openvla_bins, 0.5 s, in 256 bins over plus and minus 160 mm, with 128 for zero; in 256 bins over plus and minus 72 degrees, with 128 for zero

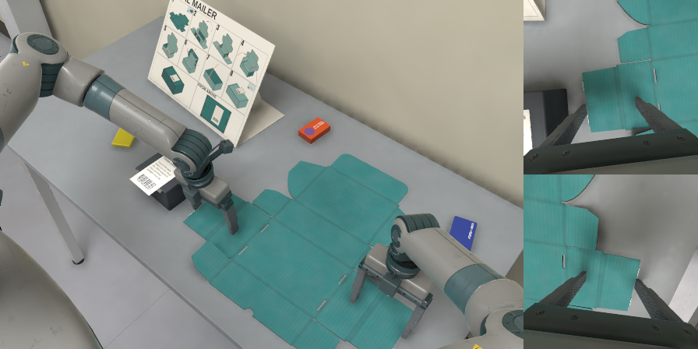R 251 293 1101, -9 72 68, 78 48 -41, 114. L -115 101 1275, 12 58 81, 78 45 -44, 113. Base. Camera 1038, -1 -66 -75

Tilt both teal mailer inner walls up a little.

128 129 129 129 127 128 205 128 130 130 128 127 128 204 128 128 128
